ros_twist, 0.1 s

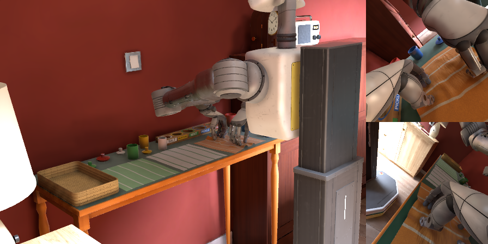R 447 -230 18, 0 0 -100, -2 100 0, 30, tips 15 28 134, 25 74 136, 6 74 135, -12 75 132. L 587 -225 18, 0 0 -100, -1 100 0, 30, tips 15 -27 134, 24 -74 136, 6 -73 136, -11 -74 131. Base. Camera -802 1226 596, 73 -64 -24, -67 -74 -4

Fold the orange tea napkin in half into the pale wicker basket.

right_twist: {linear: {x: 0.000, y: 0.000, z: -0.020}, angular: {x: 0.00, y: 0.00, z: 0.00}}
right_gripper: {position: 0.030}
right_thumb: {thumb_x: 0.000, thumb_y: 0.000, thumb_z: 0.000}
right_index: {index_x: 0.000, index_y: 0.000, index_z: 0.000}
right_middle: {middle_x: 0.000, middle_y: 0.000, middle_z: 0.000}
right_ring: {ring_x: 0.000, ring_y: 0.000, ring_z: 0.000}
left_twist: {linear: {x: 0.004, y: 0.002, z: -0.015}, angular: {x: 0.00, y: 0.00, z: 0.00}}
left_gripper: {position: 0.030}
left_thumb: {thumb_x: 0.000, thumb_y: 0.000, thumb_z: 0.000}
left_index: {index_x: 0.000, index_y: 0.000, index_z: 0.000}
left_middle: {middle_x: 0.000, middle_y: 0.000, middle_z: 0.000}
left_ring: {ring_x: 0.000, ring_y: 0.000, ring_z: 0.000}
cmd_vel: {linear: {x: 0.000, y: 0.000}, angular: {z: 0.00}}
